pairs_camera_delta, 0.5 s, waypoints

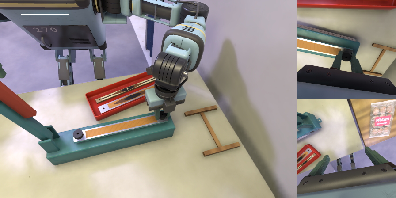R -473 -71 525, -4 61 79, -100 4 -8, 110. L 46 52 633, -3 61 79, 96 -21 20, 26. Base. Camera 636, 4 -61 -79

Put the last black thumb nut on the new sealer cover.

R: position x=+0 y=+0 z=+0 | L: position x=+0 y=+1 z=+2 rotation rx=-0.4 ry=+17.1 rz=+22.6 grip=-26 | base forward=+0 left=+0 turn_left=+0.0
